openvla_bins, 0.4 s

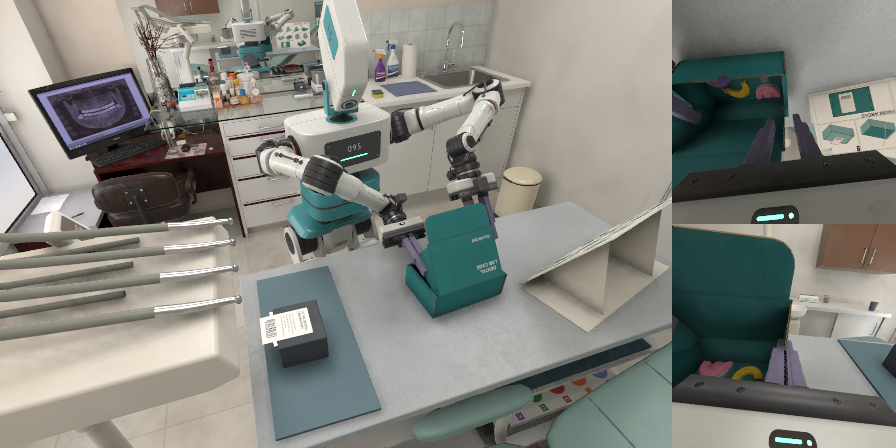R 234 119 923, 30 68 -67, -95 25 -18, 2. L 407 35 961, 26 97 -4, 92 -23 33, 34. Base. Camera 742, -4 -82 -58

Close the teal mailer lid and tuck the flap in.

128 128 128 127 125 128 0 134 90 132 129 131 129 69 128 128 128
